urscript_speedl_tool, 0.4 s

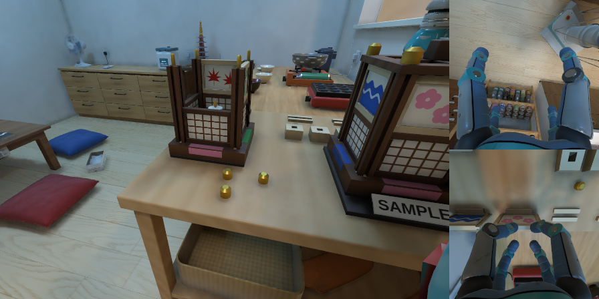R 463 117 514, -1 100 0, -51 0 86, 30, tips 0 -22 124, 22 0 123, 0 22 123, -21 0 123. L -479 -102 -158, 0 100 0, 76 0 65, 126, tips 0 73 123, 73 0 123, 0 -73 123, -73 0 123. Base. Head -41 30. Camera 230, 0 50 87, 100 0 0

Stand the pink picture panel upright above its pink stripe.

speedl(in_tool([-0.019, -0.011, 0.025, 0.00, 0.00, 0.00]), a=5) # right
rq_move(193) # right
set_thumb([0.000, 0.000, 0.000]) # right
set_index([0.000, 0.000, 0.000]) # right
set_middle([0.000, 0.000, 0.000]) # right
set_ring([0.000, 0.000, 0.000]) # right
speedl(in_tool([0.000, 0.000, 0.000, 0.00, 0.00, 0.00]), a=5) # left
rq_move(0) # left
set_thumb([0.000, 0.000, 0.000]) # left
set_index([0.000, 0.000, 0.000]) # left
set_middle([0.000, 0.000, 0.000]) # left
set_ring([0.000, 0.000, 0.000]) # left
set_base([0.000, 0.000, 0.000])
set_head([0.00, 0.00])
